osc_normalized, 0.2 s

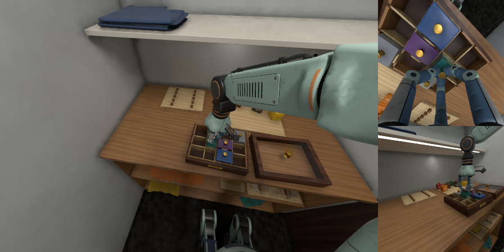R 383 164 100, -1 0 -100, -13 99 0, 8, tips 0 -10 145, 11 7 145, -11 6 145. Base. Camera 66 222 560, 62 10 -78, 16 -99 0

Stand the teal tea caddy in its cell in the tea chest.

[-0.001, 0.000, -0.030, 0.000, 0.000, 0.000, 1.00, 0.000, 0.000, 0.000, 0.000, 0.000, 0.000, 0.000, 0.000, 0.000, 0.000, 0.000, 0.000]
